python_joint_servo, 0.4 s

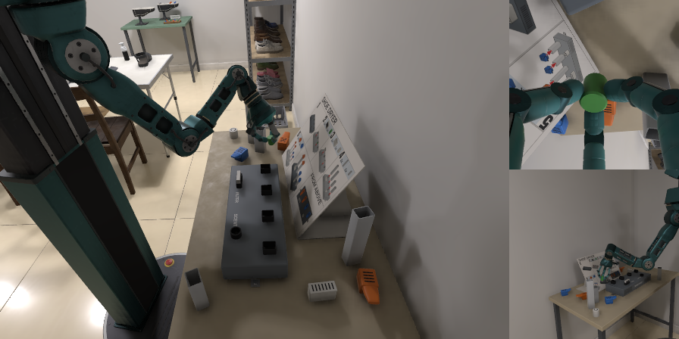R joints -58 26 96 -45 -106 -92, 408 364 141, 23 23 -95, -73 68 -1, 19, tips 0 -19 152, 16 9 152, -13 8 152. Torso joints 668. Base. Camera 553 -496 689, -19 76 -62, 98 20 -6
arm.servo_j([-1.012, 0.453, 1.674, -0.789, -1.851, -1.597])
arm.gripper.move(0.019)
arm.move_thumb(0.000, -0.019, 0.152)
arm.move_index(0.016, 0.009, 0.152)
arm.move_middle(-0.013, 0.008, 0.152)
torso.move(0.668)
base.move(0.000, 0.000, 0.000)

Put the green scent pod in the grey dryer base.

arm.servo_j([-0.923, 0.121, 2.112, -0.814, -1.742, -1.635])
arm.gripper.move(0.004)
arm.move_thumb(0.000, -0.009, 0.147)
arm.move_index(0.003, 0.002, 0.146)
arm.move_middle(-0.001, 0.001, 0.145)
